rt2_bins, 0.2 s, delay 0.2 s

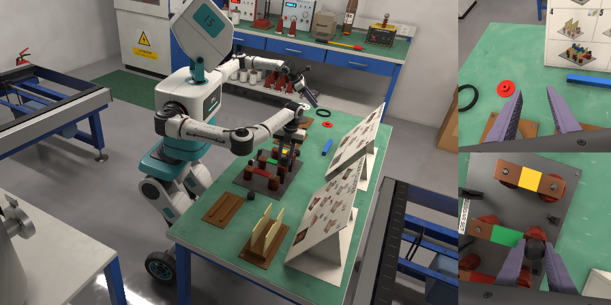R 496 12 70, 0 0 -100, 100 -1 0, 33. L 555 502 154, 68 12 -72, 17 -98 0, 44. Base. Camera 627 -1262 938, -25 79 -56, 94 33 6

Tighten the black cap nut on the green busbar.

0 127 128 128 128 128 46 252 128 128 128 128 128 128 168 128 128 128
